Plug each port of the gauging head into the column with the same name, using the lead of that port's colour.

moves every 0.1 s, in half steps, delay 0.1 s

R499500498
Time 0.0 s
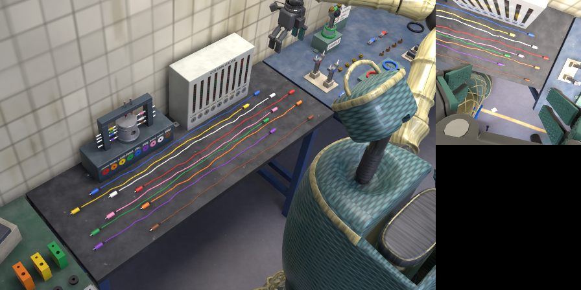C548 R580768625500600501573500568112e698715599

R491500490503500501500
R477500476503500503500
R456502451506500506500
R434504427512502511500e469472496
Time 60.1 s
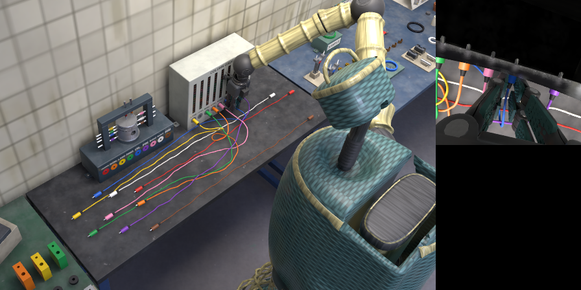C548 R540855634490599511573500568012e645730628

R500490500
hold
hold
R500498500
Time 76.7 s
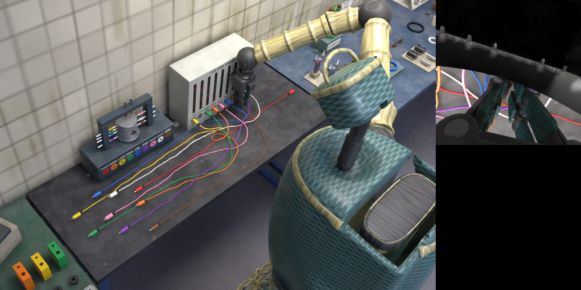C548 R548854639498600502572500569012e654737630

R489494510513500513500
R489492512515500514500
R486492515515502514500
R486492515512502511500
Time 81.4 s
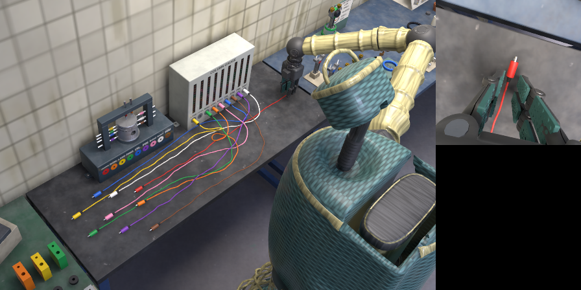C548 R602861668502600502566500425021e700753619

R501522497
R499512498502500499500
hold
R499504498
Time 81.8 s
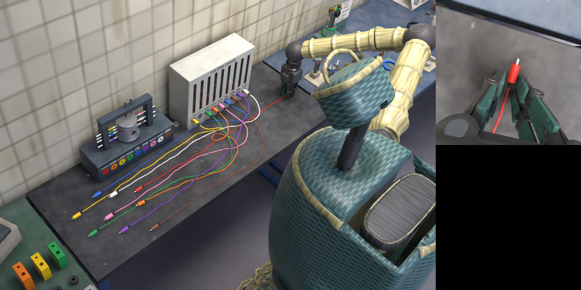C548 R602865668503600503566500425021e698753620

R501504497500500500490
R501504497500500500490
R499504498500500500491
R499504498500500500493
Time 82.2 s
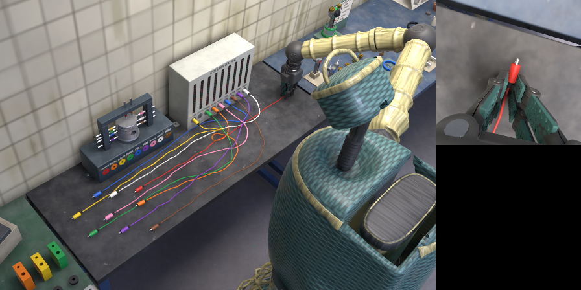C548 R602865668502600503566501425013e698753620

R499504498500500500494
R499504498499500498494
hold
hold
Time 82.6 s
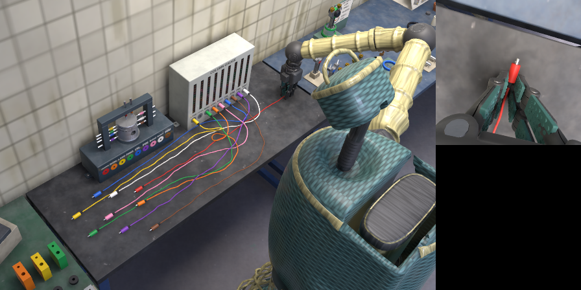C548 R602865668503600503566500425012e697753620

hold
hold
R499484498498498501500e513508496
R496462495500496500500
R478438478500486500500
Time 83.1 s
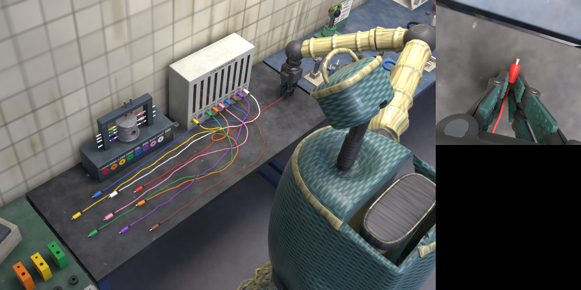C548 R602863668502600502566500425012e698753620

R452424457500474500500
R424434437499460498500e466458507
R407456421499450498500e444454516
R400476413500444500500e431458521
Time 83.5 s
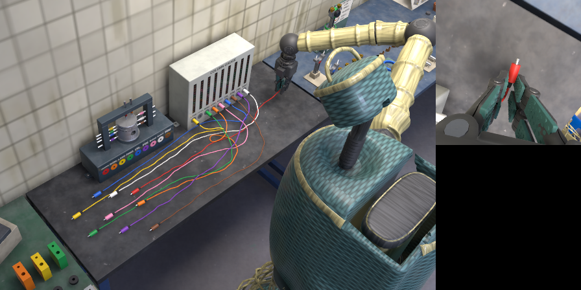C548 R591850658502600503582500443012e696747619

R397488412500442500500e421458522
R397494412501442502500e414464520
R398496416499442503500e411468519
R403498418499442503500e404472517
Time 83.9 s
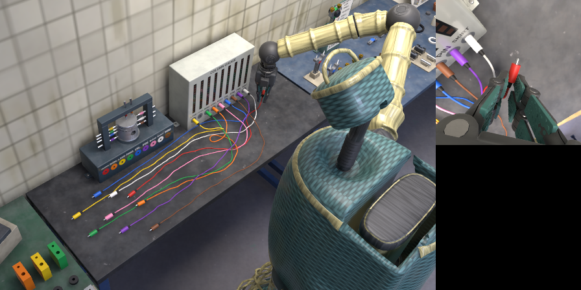C548 R568847639501600505599499483012e677737624

R403500418499442503500e399476514
R400500415499442503500e394480512
R398496414500444500500e391482509
R401498419501446502500e392486504
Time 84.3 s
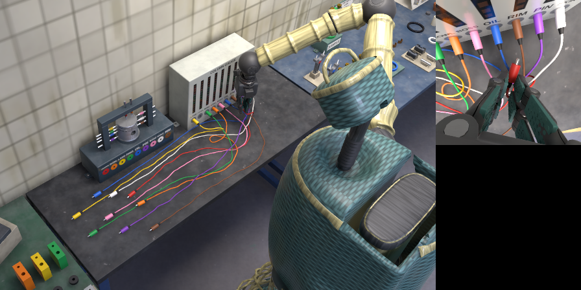C548 R547846620499600505596499527012e655730627

R407504428499448503500e397494500
R417512441499456503500e407502499
R427518452499462503500e420508499
R442522471499472503500e435514501
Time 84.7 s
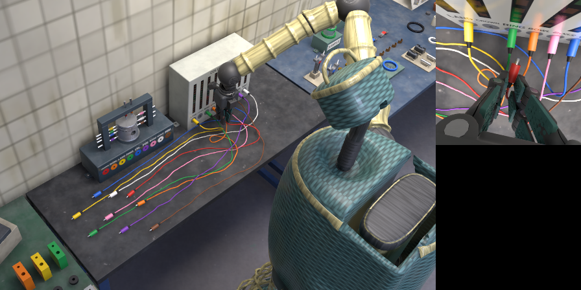C548 R527848605498600505581499559012e631728628

R456528487500482500500e448518502
R472526499
R487520504501498502500
R497510503
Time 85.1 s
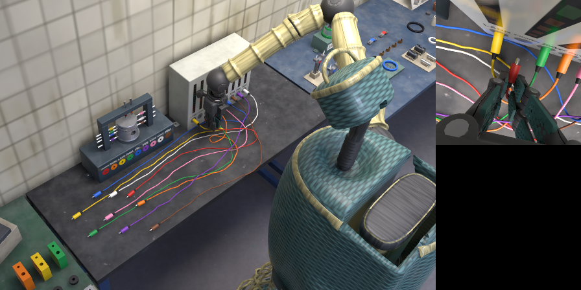C548 R519853603497600504573499568012e619731628

hold
hold
R498500501
hold
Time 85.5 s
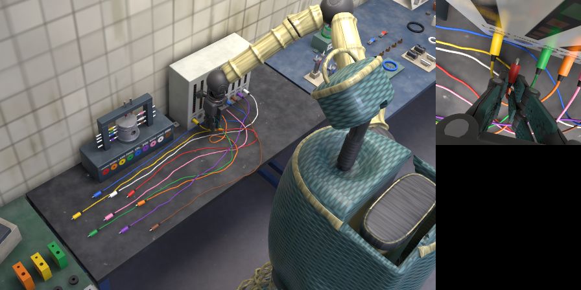C548 R519855603496600504573500568012e619732628

hold
hold
hold
R500500500
R502500499
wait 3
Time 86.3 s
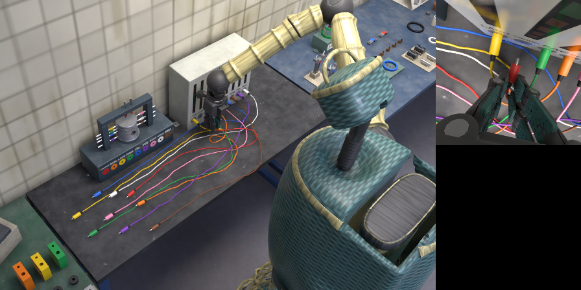C548 R519855603496600504573500568012e619732628

R489500510497498499500
R481498519495498497500
R483498518
R487500513
